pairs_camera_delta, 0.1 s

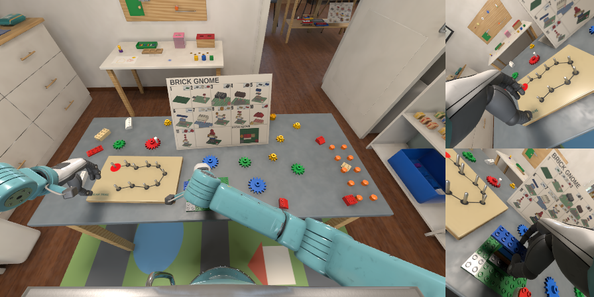R -68 129 616, 0 62 78, -7 -78 62, 16, tips 17 25 106, 18 67 108, 7 44 63. L -400 109 540, 0 62 78, 14 77 -62, 38, tips 15 -20 124, 24 -73 125, 6 -73 125. Base. Head 0 52. Camera 633, 0 -62 -78

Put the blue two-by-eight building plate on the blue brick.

R: position x=+1 y=+1 z=+4 rotation rx=-0.1 ry=+0.0 rz=+0.0 grip=-15 thumb thumb_x=+0 thumb_y=+4 thumb_z=-2 index index_x=+1 index_y=-6 index_z=-2 middle middle_x=+0 middle_y=+0 middle_z=+0 | L: position x=+0 y=+0 z=+0 grip=+1 thumb thumb_x=+0 thumb_y=+0 thumb_z=+0 index index_x=+0 index_y=+0 index_z=+0 middle middle_x=+0 middle_y=+0 middle_z=+0 | base forward=+0 left=+0 turn_left=+0.0
